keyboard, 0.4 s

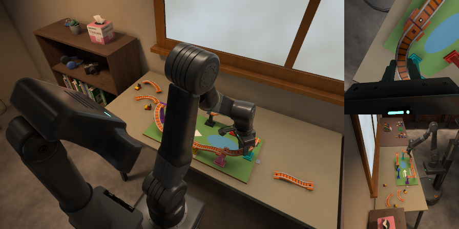R 291 763 557, 18 98 -5, -19 8 98, 29. Base. Camera 1706, -2 70 72, 100 2 0

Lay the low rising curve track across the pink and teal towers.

> a1 w1 x29
